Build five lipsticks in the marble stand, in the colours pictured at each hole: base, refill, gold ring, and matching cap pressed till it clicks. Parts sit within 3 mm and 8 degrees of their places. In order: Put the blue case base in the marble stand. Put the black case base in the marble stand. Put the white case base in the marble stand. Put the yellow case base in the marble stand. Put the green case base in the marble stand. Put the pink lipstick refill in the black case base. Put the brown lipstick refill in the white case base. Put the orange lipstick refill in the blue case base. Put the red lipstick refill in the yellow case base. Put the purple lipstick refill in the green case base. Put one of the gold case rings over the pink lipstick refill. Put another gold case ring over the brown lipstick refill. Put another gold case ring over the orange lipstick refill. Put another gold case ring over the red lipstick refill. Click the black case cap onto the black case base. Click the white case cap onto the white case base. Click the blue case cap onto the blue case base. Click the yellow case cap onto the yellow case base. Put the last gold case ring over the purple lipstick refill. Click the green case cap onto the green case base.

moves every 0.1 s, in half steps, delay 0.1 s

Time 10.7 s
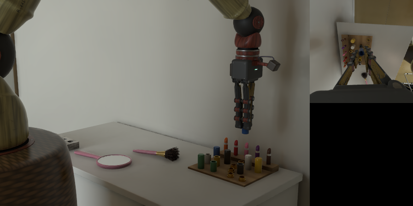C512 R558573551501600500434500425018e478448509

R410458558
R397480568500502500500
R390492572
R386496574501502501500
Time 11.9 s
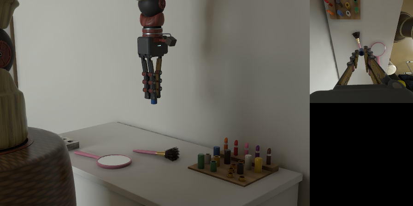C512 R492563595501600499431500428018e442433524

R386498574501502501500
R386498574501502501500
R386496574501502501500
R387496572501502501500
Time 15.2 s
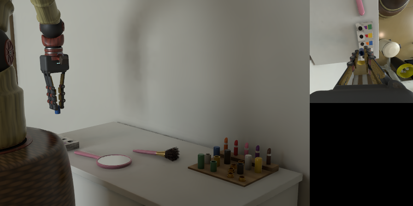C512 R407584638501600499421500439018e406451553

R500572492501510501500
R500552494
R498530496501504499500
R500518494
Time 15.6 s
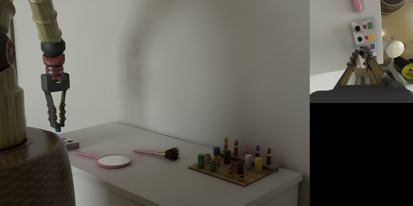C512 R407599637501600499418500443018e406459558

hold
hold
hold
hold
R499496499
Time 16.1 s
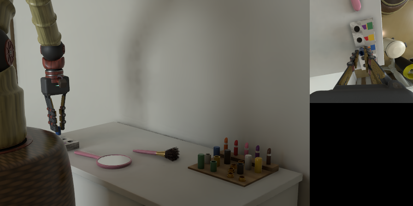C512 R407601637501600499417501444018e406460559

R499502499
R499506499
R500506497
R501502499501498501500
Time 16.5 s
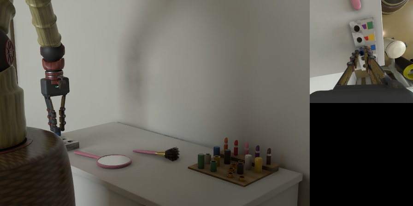C512 R407602637501600499417501444018e406461560

R500502497501490501500
R500502497500482500500
R498504496500476500500
R500502497500474500500
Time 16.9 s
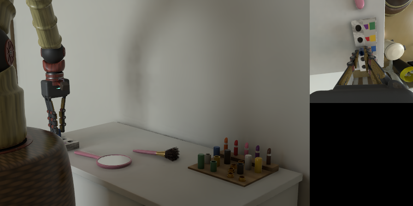C512 R407603637501600499423500437018e406462560

R500504497500472500500
R500504497500472500500
R500504497500480500500
R500502497501490499500
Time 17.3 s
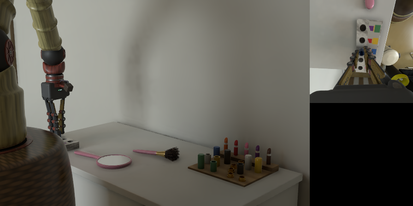C512 R407605637501600499437500423018e406463561

R500504497
R500504497
hold
hold
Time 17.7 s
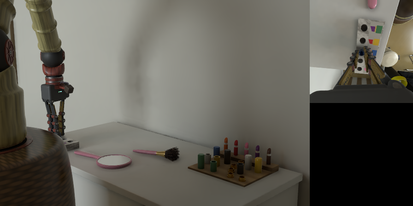C512 R407606637502600499439501421018e406464561

R500498497500500500510
hold
hold
hold
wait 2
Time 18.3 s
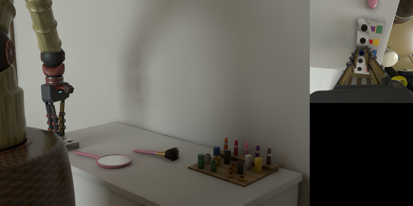C512 R407607637502600499439500421024e406464561

R500492497
R500482497
R500468497
R506454494
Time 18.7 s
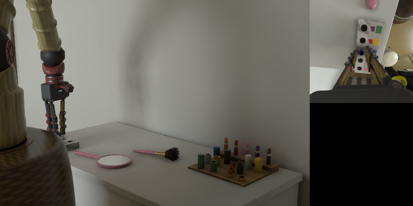C512 R407605637502600499439500421028e406463561

R517446488
R545456473
R571472457
R596486442499502501500
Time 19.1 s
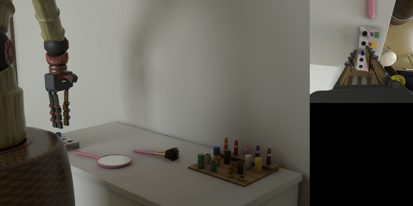C512 R413596634502600500439501421028e408456556

R610492436500504500500
R616496433500504500500
R614498432
R614498432499504499500
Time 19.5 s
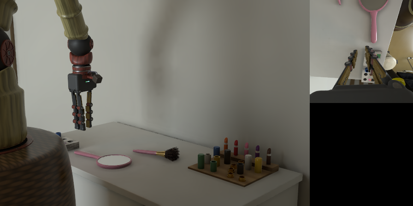C512 R437595621500600500437500422028e420451549

R614498432
R616496433500504497500
R617496432500504497500
R616496430499506499500
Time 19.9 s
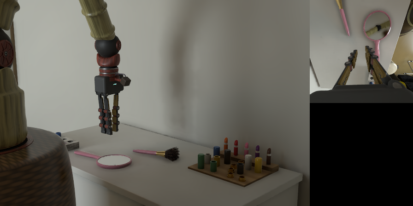C512 R461595607501600500435500424028e433448542

R614498432
R616496433500504497500
R616496433500506497500
R616496433
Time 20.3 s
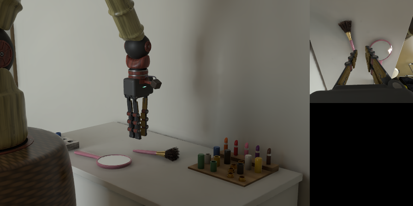C512 R486595593501600500432500426028e446447535

R618496433499504499500
R618498433499504499500
R616498433499504499500
R616496433500504497500
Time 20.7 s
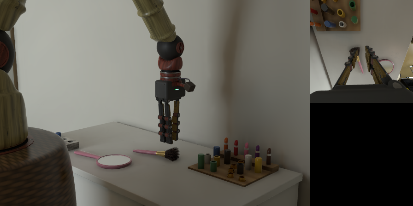C512 R510595579500600500430500428028e459449528

R616496433500504497500
R617498432500504497500
R616498433499504499500
R611496435
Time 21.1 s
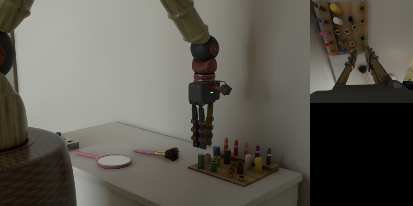C512 R532595567500600500428500430028e471453521

R602498442500502497500
R579506454
R554514469
R529516484
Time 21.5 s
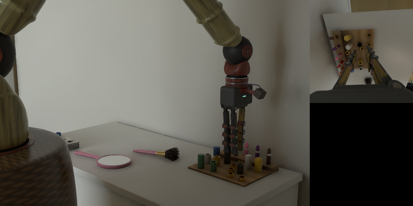C512 R554597554500600500427500431028e483459515

R510512495
R500504500
hold
hold
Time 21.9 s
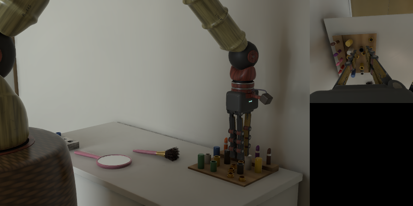C512 R557599553501600500427501431028e485462514

hold
R497498500
R496498502
hold
hold
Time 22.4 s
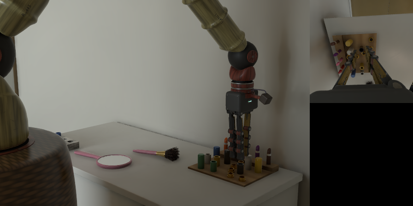C512 R557599553501600500427501431028e485462514

hold
R499506499
R499516499
R499530499
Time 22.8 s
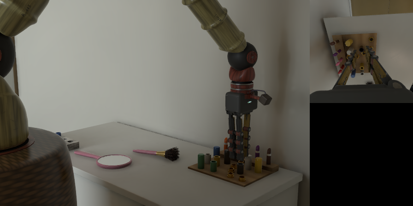C512 R557601553501600500427501431028e485462515

R499534499
R497528500
R497514500
R496504499
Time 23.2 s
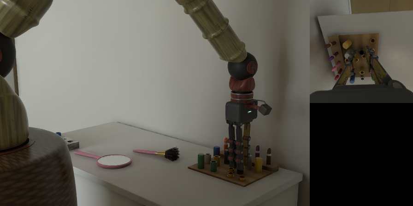C512 R557607554501600500427501431028e488467516

hold
R499496499
hold
R500498500500500500481
hold
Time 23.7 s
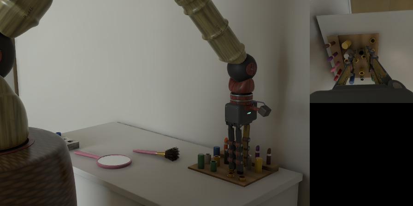C512 R557608553501600500427501431028e488467516

hold
hold
hold
hold
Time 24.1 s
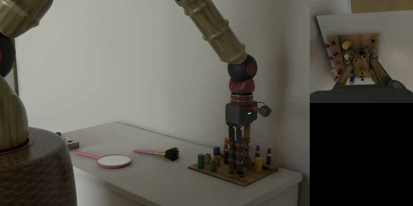C512 R557608554501600500427501431025e488468516

hold
hold
R499494499
R497482497
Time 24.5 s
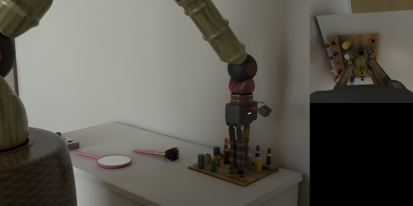C512 R557608554501600500427501431018e488468516

R496466499
R493448502
R485438507
R461444524
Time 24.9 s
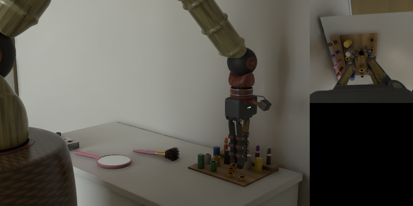C512 R557602554501600500427501431018e486463515

R430460541499502501500
R403478559
R389486568499502501500
R380494571500502500500
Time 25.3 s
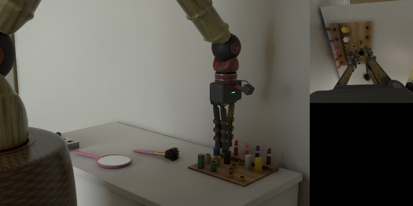C512 R544594562501600499427501432018e477455518

R380496571501504501500
R380498568
R382496570503504503500
R382496570501504501500
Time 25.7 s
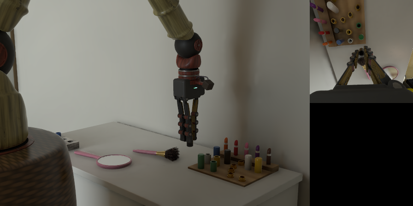C512 R519593577502600499425501434018e463450526

R382496570500504503500
R383496571500504503500
R382498570503504503500
R382498570503504503500
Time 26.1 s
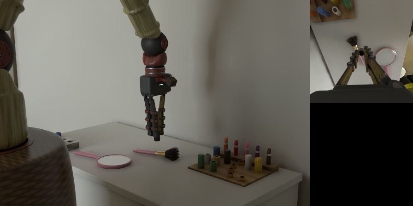C512 R493593592502600498423500436018e450447533

R382496570501504501500
R383496571501504501500
R383498571501504501500
R382498570500504503500
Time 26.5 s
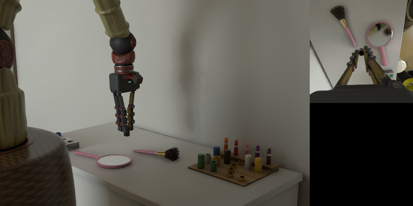C512 R468593607502600499421501438018e437448541

R382496570502504504500
R383496571503504503500
R383496568501504501500
R383496571501504501500
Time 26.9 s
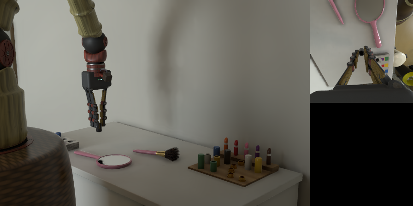C512 R443593622502600499420500440018e425451549

R383496571
R382498570503502503500
R382498570503504503500
R387502567
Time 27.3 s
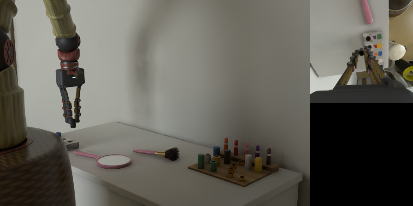C512 R418593637502600499418501442018e412456557

R397510562501502501500
R419522547
R446530531
R473526513
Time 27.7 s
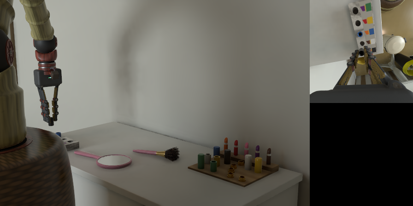C512 R398595649502600499417500444018e401466564

R493516504
hold
hold
hold
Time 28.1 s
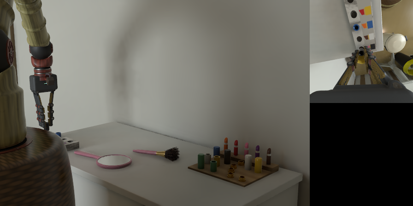C512 R393601652501600499417500444018e399470567

hold
hold
R500496497
R501496496
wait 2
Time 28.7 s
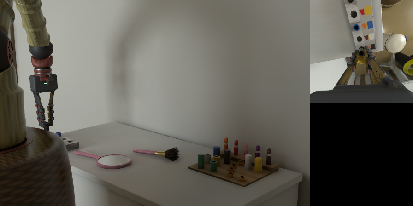C512 R393601652501600499417500444018e399470567

hold
R500498494
R500502494
R500504494500498500500
R500504497500494500500
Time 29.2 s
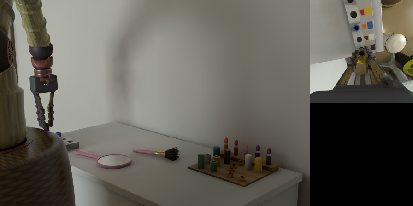C512 R393602652501600499417500444018e399470567

R500502497500488500500
R500502497500480500500
R500502497500476500500
R500502497500476500500
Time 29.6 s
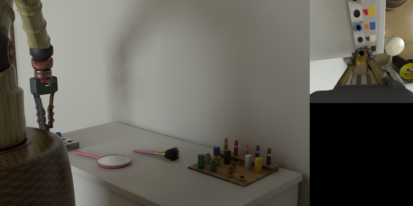C512 R393603652501600499424500435018e399471567

R500504497501476499500
R498506496503474500500
R498508496501480501500
R500506497500490500500
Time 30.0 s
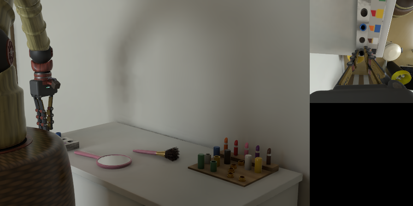C512 R393605652501600500436501424018e399472567

R500506497
hold
hold
hold
hold
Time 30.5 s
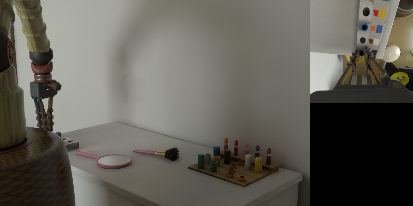C512 R393607652501600500439500421018e399473568

R498496496500500500510
R500496497500500500507
hold
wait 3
R500494497
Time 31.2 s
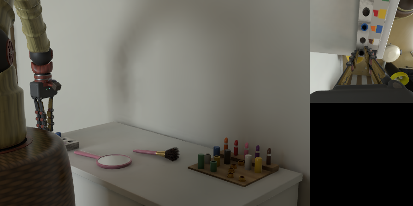C512 R393606652501600499439500421025e399473568

R500482497
R501468496
R511448491
R525438482
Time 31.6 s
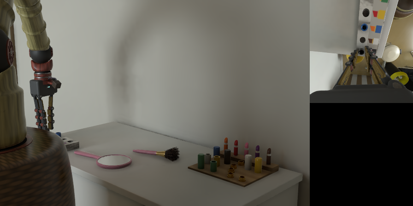C512 R393604652501600500439501421025e399471567

R552446469500502500500
R579466454
R605484442500502500500
R616492439500504500500
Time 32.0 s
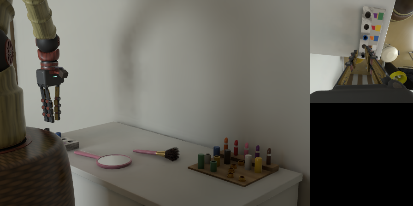C512 R403594646501600500438501421025e405461561

R618496433
R617496435499504499500
R617496435499504499500
R619496436499504499500
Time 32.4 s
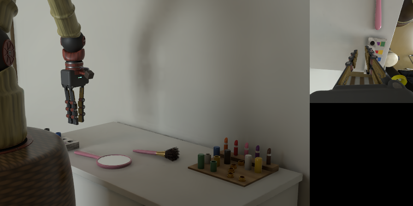C512 R428593633501600500436500423025e417454554

R620496435499504499500
R618498433499506499500
R617496435
R619496436500504497500
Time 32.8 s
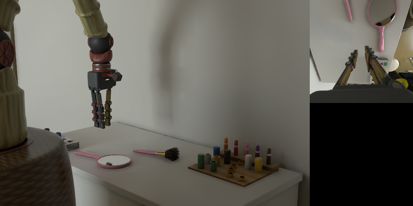C512 R454593620500600499434500425025e431451547

R620496435500506497500
R620496435499506499500
R619496436500504500500
R617498435500504497500
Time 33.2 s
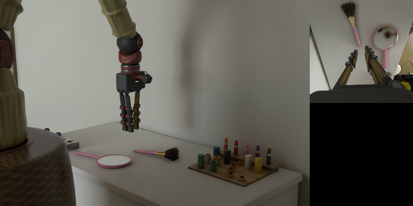C512 R479593606500600500431500427025e444450540

R620496435500506497500
R620496435
R620496435499504499500
R617498435
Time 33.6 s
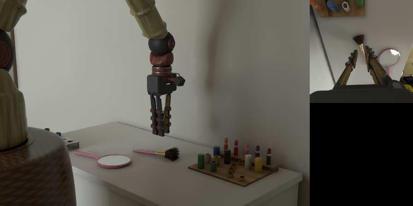C512 R501593595500600500429500430025e457451534

R614498440500504497500
R605504442
R581514455
R554524469
